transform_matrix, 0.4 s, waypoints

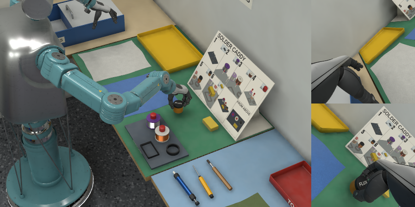R 562 -384 53, 0 1 -100, 100 0 0, 38, tips 15 19 124, 21 72 125, 4 72 125. L 479 224 149, 0 0 -100, -100 0 0, 96, tips 15 12 123, 21 -106 124, 4 -106 125. Base. Camera -249 -1717 1475, 34 66 -67, 88 -47 0
right matrix: 0.002 1.000 -0.004 0.562 1.000 -0.002 0.005 -0.384 0.005 -0.004 -1.000 0.053; gripper: 0.038; thumb: 0.015 0.019 0.124; index: 0.021 0.072 0.125; middle: 0.004 0.072 0.125
left matrix: 0.000 -1.000 0.004 0.479 -1.000 0.000 0.003 0.224 -0.003 -0.004 -1.000 0.149; gripper: 0.096; thumb: 0.015 0.012 0.123; index: 0.021 -0.106 0.124; middle: 0.004 -0.106 0.125
base: 0.000 0.000 0.000

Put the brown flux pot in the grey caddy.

right matrix: 0.002 1.000 -0.004 0.518 1.000 -0.002 0.005 -0.449 0.005 -0.004 -1.000 0.085; gripper: 0.023; thumb: 0.016 0.034 0.121; index: 0.021 0.062 0.123; middle: 0.005 0.067 0.124
left matrix: 0.000 -1.000 0.004 0.479 -1.000 0.000 0.003 0.224 -0.003 -0.004 -1.000 0.150
